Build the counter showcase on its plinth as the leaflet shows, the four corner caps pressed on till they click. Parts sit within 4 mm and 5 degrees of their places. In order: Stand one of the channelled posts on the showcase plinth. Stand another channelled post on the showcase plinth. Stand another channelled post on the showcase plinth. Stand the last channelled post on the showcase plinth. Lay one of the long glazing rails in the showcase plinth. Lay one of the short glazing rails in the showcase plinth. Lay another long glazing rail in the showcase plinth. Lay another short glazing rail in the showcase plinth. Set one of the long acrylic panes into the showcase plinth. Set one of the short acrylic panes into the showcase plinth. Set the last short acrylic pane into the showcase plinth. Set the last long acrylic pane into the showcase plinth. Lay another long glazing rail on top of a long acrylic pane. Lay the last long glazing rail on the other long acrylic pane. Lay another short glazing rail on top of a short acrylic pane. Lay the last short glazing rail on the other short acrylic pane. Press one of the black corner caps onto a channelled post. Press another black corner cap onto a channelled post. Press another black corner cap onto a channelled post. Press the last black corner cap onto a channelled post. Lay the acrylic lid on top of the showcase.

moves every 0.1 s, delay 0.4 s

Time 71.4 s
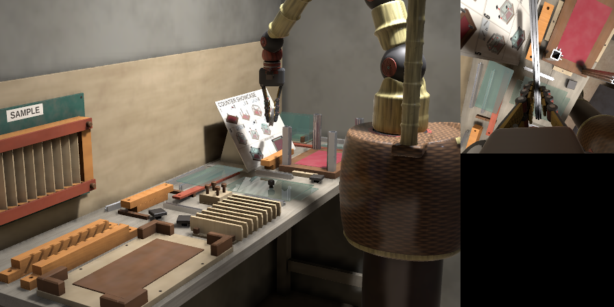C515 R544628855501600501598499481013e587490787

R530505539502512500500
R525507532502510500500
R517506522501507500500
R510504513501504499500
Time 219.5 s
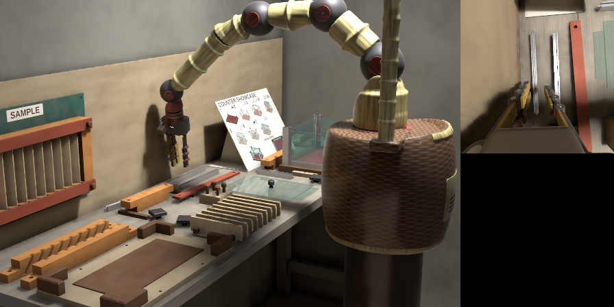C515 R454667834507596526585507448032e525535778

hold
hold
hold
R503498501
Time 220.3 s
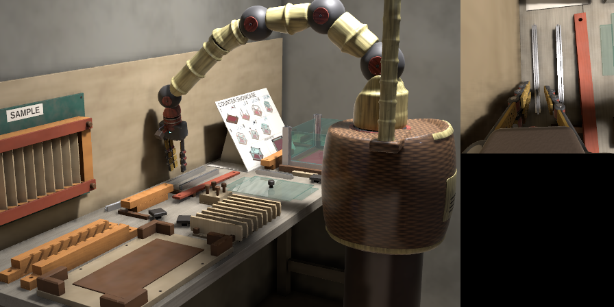C515 R453669833506596527585509449032e525537778

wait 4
R499505501
R497511502
R498517502
R498516502
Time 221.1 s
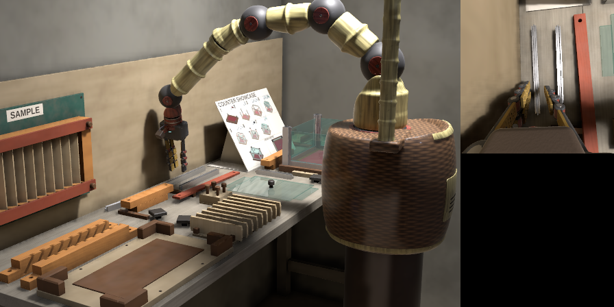C515 R454669834506596527585509449032e525536778

R501515501
R501512500500499501500
R501506500
hold
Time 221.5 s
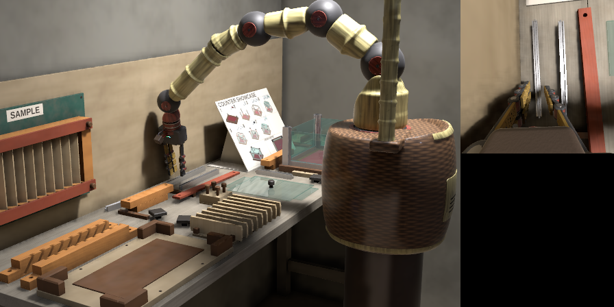C515 R452676834507596526585508449032e523543779

hold
R502498500500500500468
hold
hold
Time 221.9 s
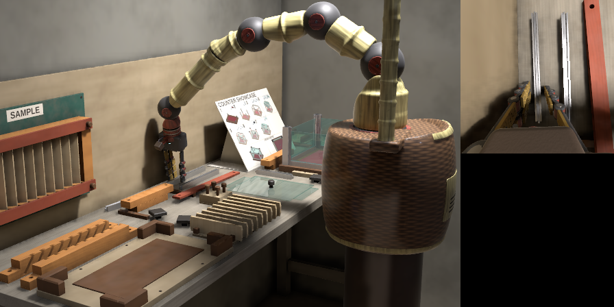C515 R452679834506596526586509449032e522545779

hold
hold
hold
hold
hold
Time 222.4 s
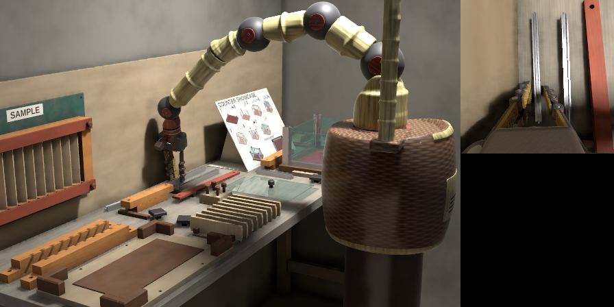C515 R452679834506596526586509449017e522545779

hold
hold
hold
hold
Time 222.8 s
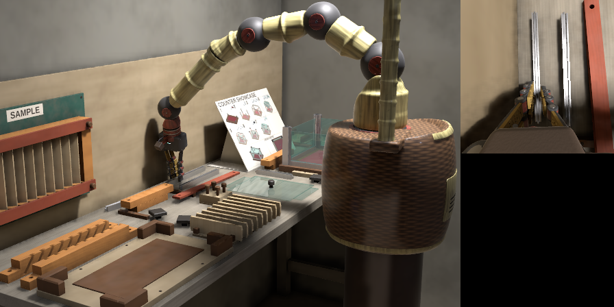C515 R452679834506596526586508449013e522545779

R501492500
R501485500
R502474499
R504467498
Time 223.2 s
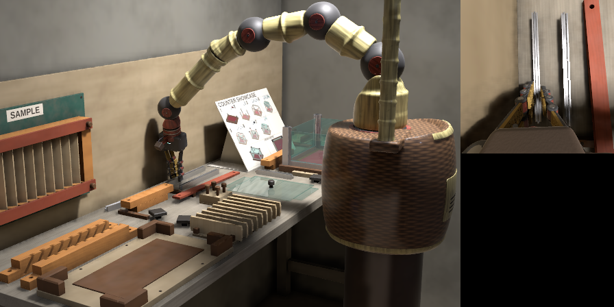C515 R452679834506596526586508449013e522545779

R508460495
R515457492
R524455490500501499500
R531454490500501498500
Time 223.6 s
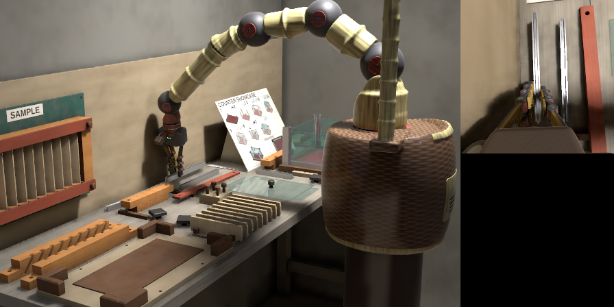C515 R453669834505596527586509449013e524538778

R539457492
R545460495499500498500
R550465500
R552469504499501498500
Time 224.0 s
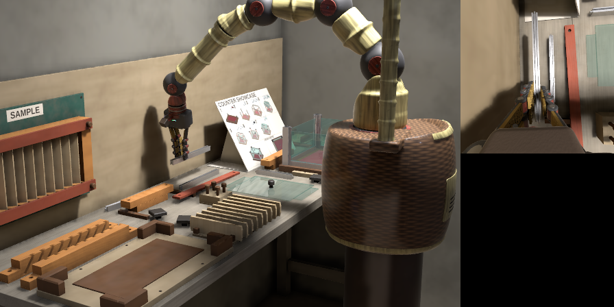C515 R461654830506596527586509449013e532520775

R554474508499501497500
R555477512
R556481515
R556483518500501498500
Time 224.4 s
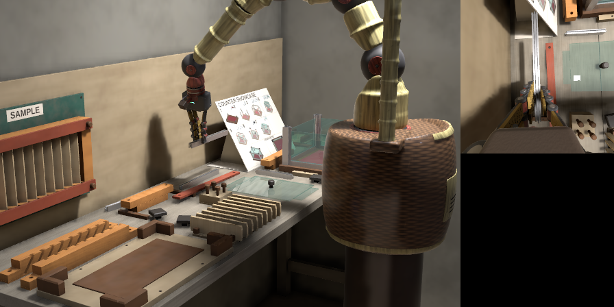C515 R480639829507596526586508449013e545503772

R556486521500501497500
R555488523
R554491526500500498500
R553492527500500498500
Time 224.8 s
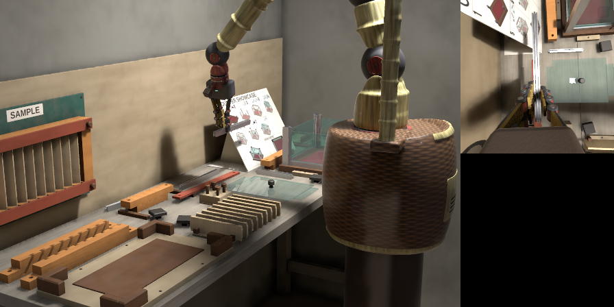C515 R502631835508596525586506449013e559492772

R552494529
R551495532501500498500
R550498534501501497500
R547499536
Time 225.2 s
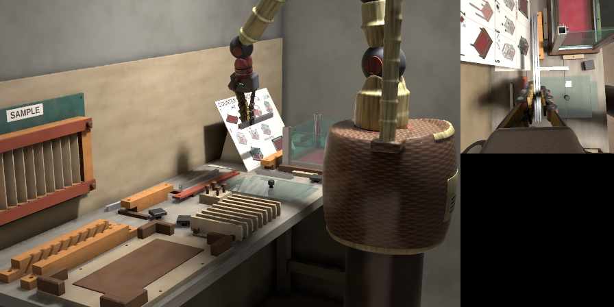C515 R524628845511596525586504448013e571487776

R545500538
R543501540501500498500
R540502542
R535503542
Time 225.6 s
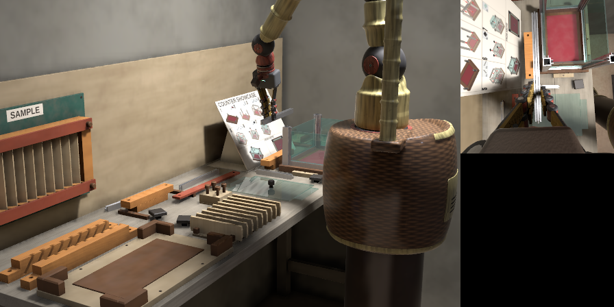C515 R546627861513596525585502448013e579486781

R529506539501500499500
R523507534501500499500
R514506524501500499500
R507504513501500499500
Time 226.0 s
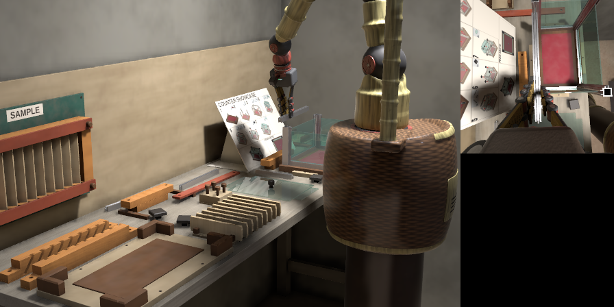C515 R560629876514596524585501448013e585488791

R503501505
hold
hold
hold
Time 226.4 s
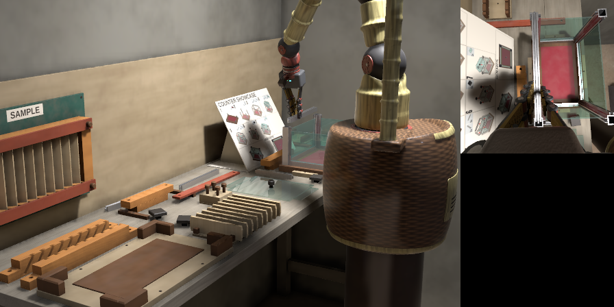C515 R567632887515596524585500448013e587493798

hold
hold
R499498498
R499498497
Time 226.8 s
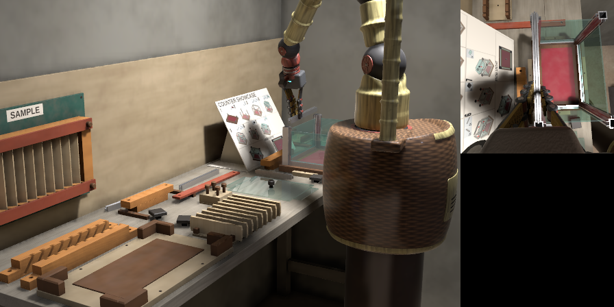C515 R567632887515596525585500448013e587493799

hold
hold
hold
hold
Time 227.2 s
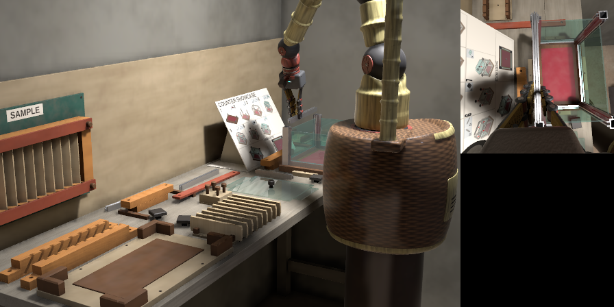C515 R567632887515596525585500448013e587493799

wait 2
R501500498501500501500
R501502497
R501504497501499501500
R500505498
R500504497
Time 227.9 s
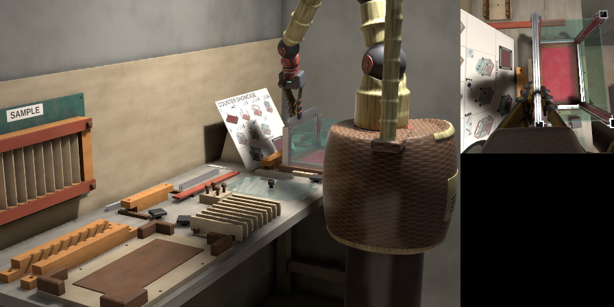C515 R567633887515596525585500448013e587493799

R499501497
R499500497499500501500
R500501498
R502503499498500501500
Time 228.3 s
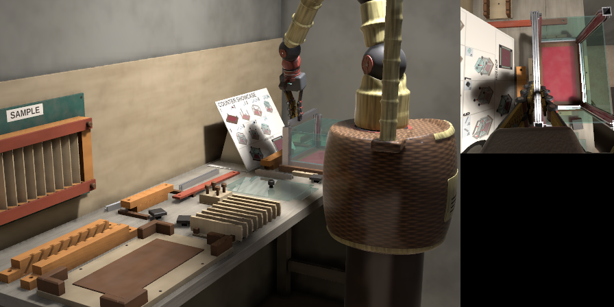C515 R567635886514596526586501448013e587494799

R502504500498500501500
R501505500
R501506499
R500504498
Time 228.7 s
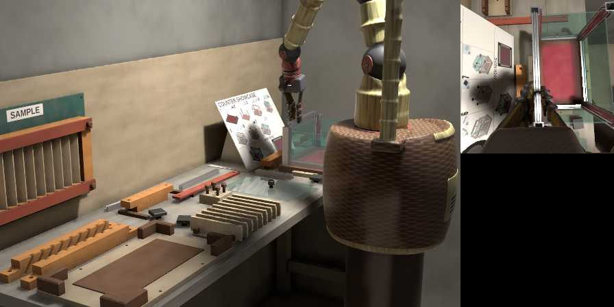C515 R567637886513596524586502448013e587495800

R500500498
R501499498
hold
R501499499500500500515
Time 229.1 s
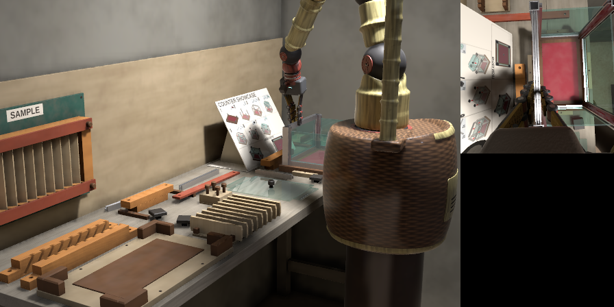C515 R567639886512597523586501448013e587497802

hold
R501498499
hold
hold
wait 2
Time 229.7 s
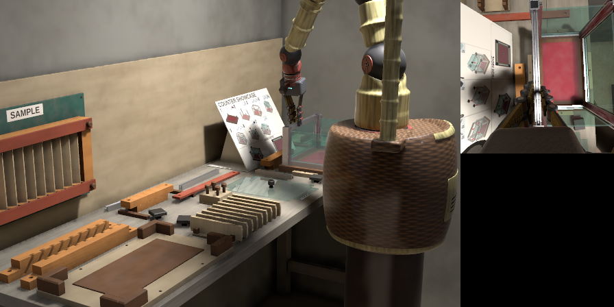C515 R567639886512597523586501448013e587497802

hold
hold
hold
R501492498
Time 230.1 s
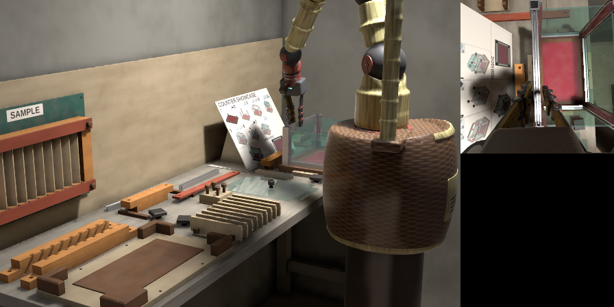C515 R567639887512597522586501448028e587497802

R500486498
R499477498
R497475496
R492477494
R485484491
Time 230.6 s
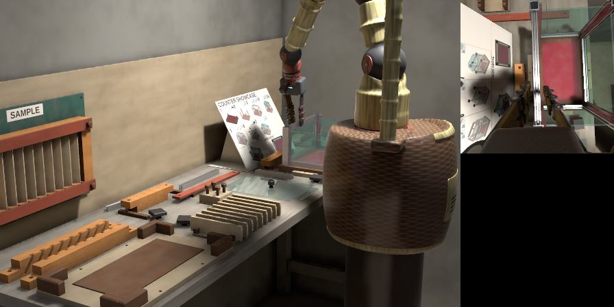C515 R567637886512597523586501448028e587495801

R474493486500500500500
R465499481
R457503476
R453503473
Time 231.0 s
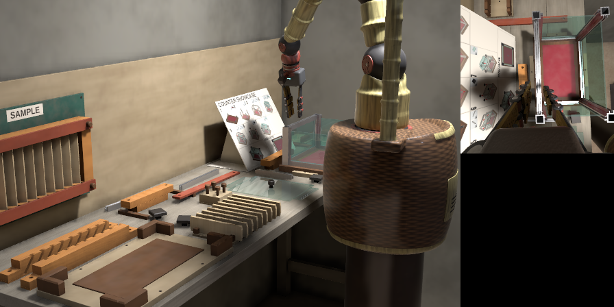C515 R564629885512597523586502448028e587491797

R451504471
R452505470500500501503
R452507470
R453508470499500501500
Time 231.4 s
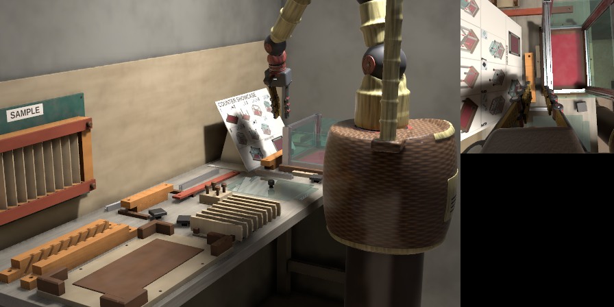C515 R547630876512597523585501448028e579492793

R453509469498500501500
R453509469498500502500
R453510468497500503500
R454511468495500503500
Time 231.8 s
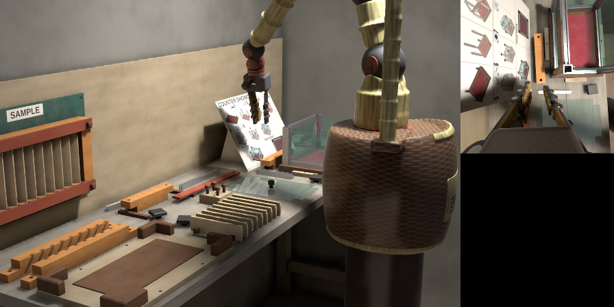C515 R527633864512597523585501448031e568494789

R455513468495500503500
R455516469495500503500
R456518468494500504500
R457520469494500504500
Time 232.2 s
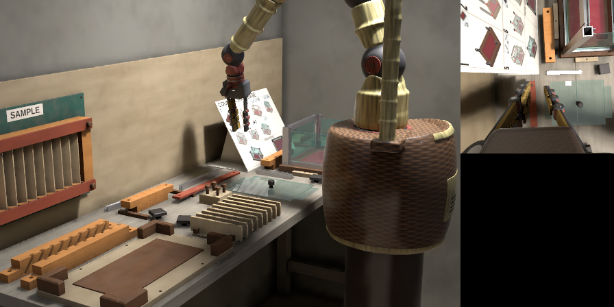C515 R507638852510598519585501448031e558499786

R459523470494500504500
R460526471494500504500
R463530474495500504500
R466534476495500504500
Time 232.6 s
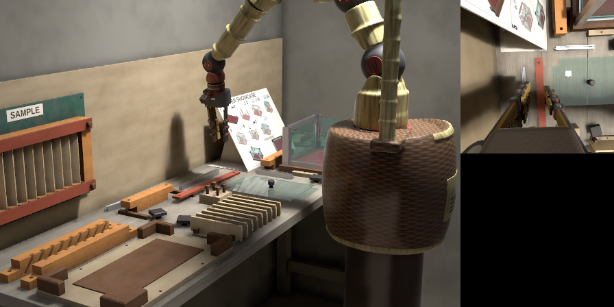C515 R488646839507599511585500447031e547507784

R474535481496500503500
R480532487496500503500
R488523493
R494515497
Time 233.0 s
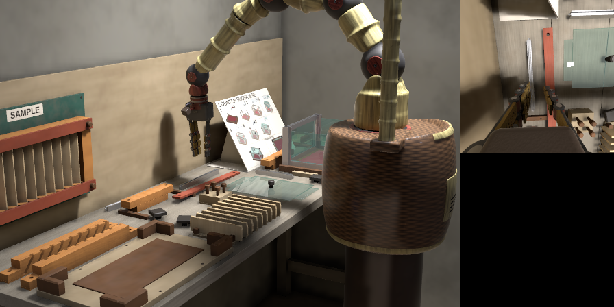C515 R472659828503600504585499447031e537518783

R499506500500500502500
hold
hold
hold
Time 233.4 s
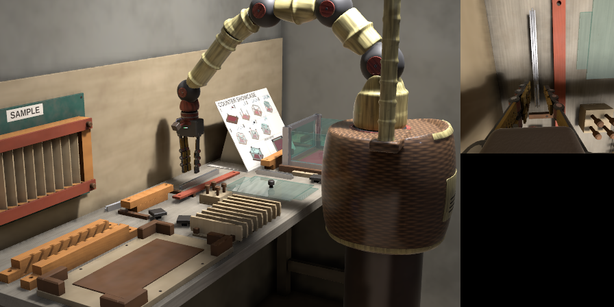C515 R465670824501600501585499447031e532528783

hold
hold
hold
R502498501
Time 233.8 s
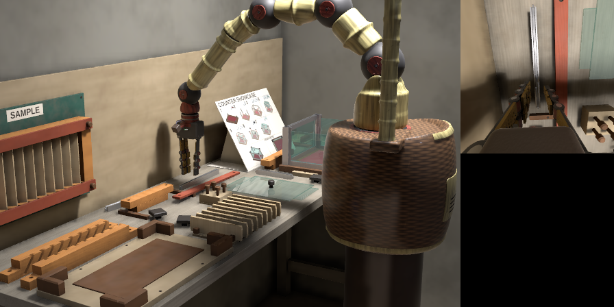C515 R466670824500600500585500447031e532528784

hold
hold
hold
hold
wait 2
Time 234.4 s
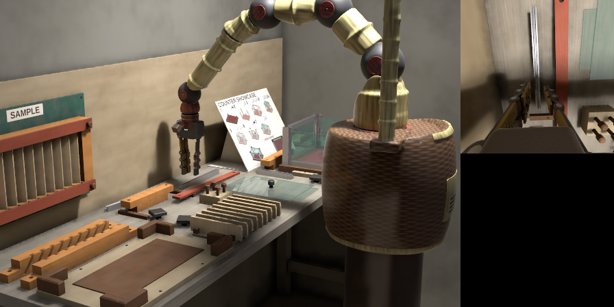C515 R466670825500600500585500447031e532528784

R501508500499500500500
R501517500499499500500
R502523500
R500519501
R501511500
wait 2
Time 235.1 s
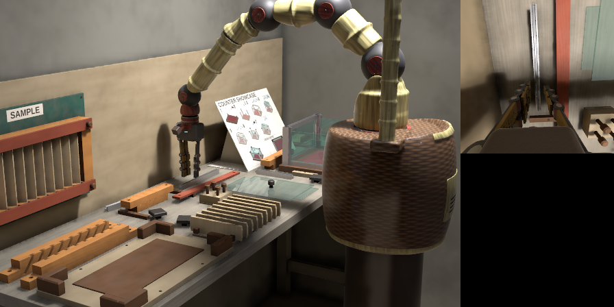C515 R466676825500600499585499448031e531533785

R502498499500500500469
hold
hold
hold
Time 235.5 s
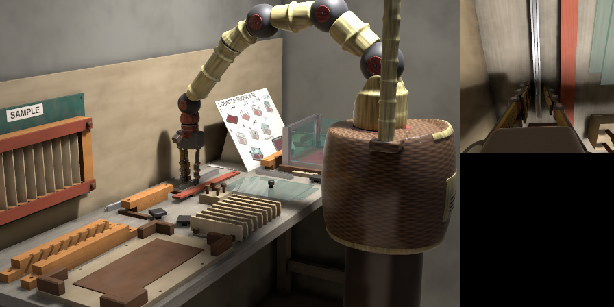C515 R466680825500600500585500448031e530535786

R501498500
hold
hold
hold
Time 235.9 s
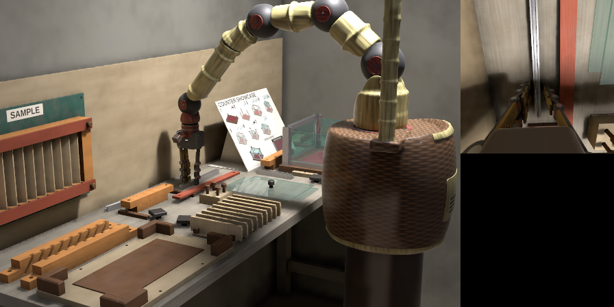C515 R466680825500600499585499448030e530536786

hold
hold
hold
hold
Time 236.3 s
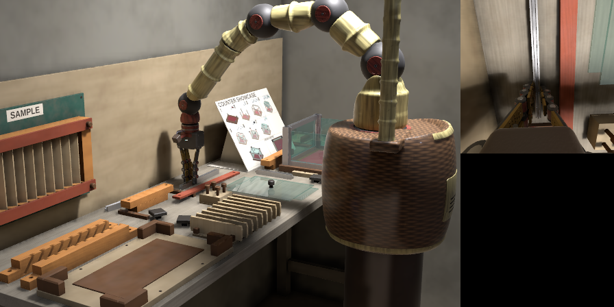C515 R466680825500600499585499448014e530536786

hold
hold
R501492500
R501485500
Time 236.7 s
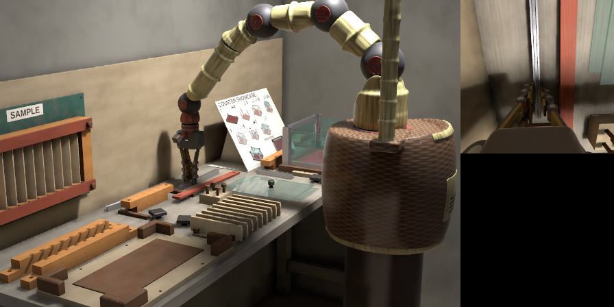C515 R466680825500600499585499448013e530536786

R502475500
R505468499
R510462500
R517461501
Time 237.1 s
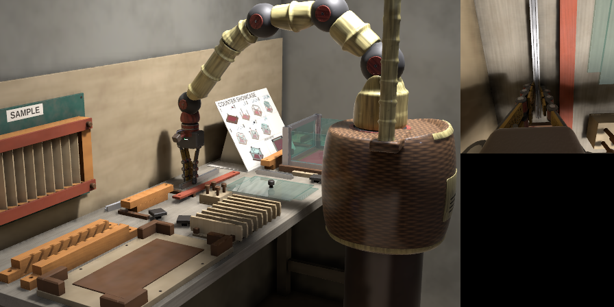C515 R465677825500600499585500448013e530534785

R528461503
R536461505
R543462506
R547464508500500499500
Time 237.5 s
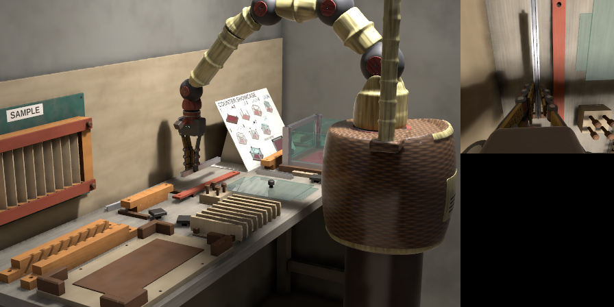C515 R469664825500600500585500448013e535522784

R549467510
R550470511
R551472512501500498500
R552475513
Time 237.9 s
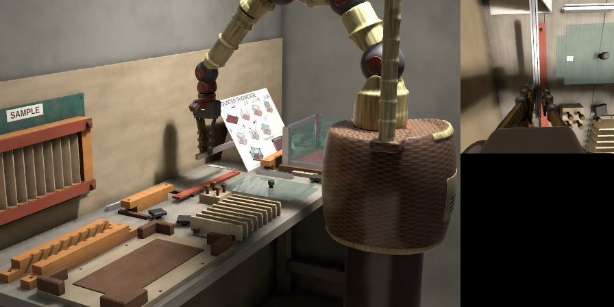C515 R485649827499600500585501448013e548506782

R553477514
R553478515
R554481516
R555483516
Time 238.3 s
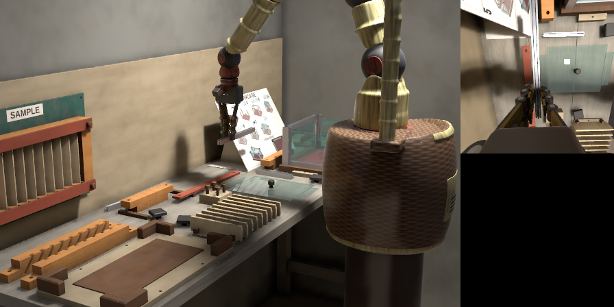C515 R508637833500600501585500448013e562493781

R555486516501500499500
R555487516
R556489516
R556491517
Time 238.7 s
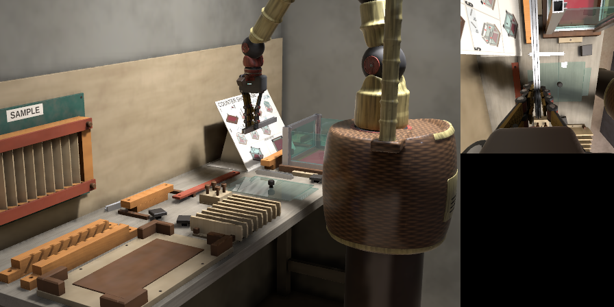C515 R530629839500600501585500448013e575485781

R556494517501500498500
R556496518
R556498517
R556499517
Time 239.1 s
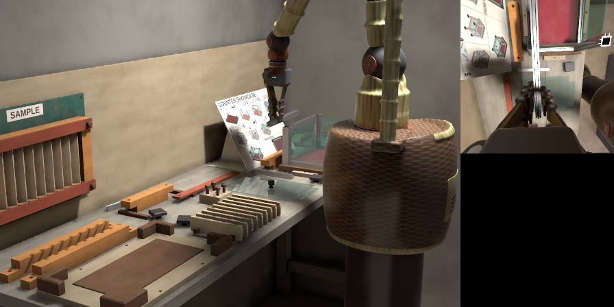C515 R553626846500600501585501448013e587481781

R556502517
R556504517
R555507517501500498500
R554508516
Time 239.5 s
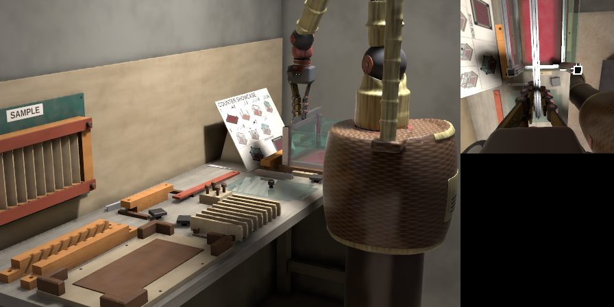C515 R572626852500600502585500448013e597480783

R549510513
R541509511
R529507508
R519505504501500499500
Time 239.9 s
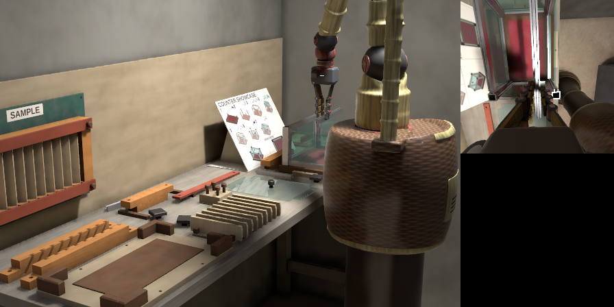C515 R595629859501600502585500448013e606481788

R509502501
hold
hold
hold
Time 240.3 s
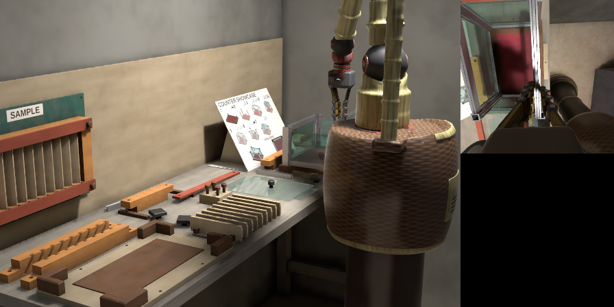C515 R608632863502600502585500448013e611484792

hold
hold
R501498498
hold
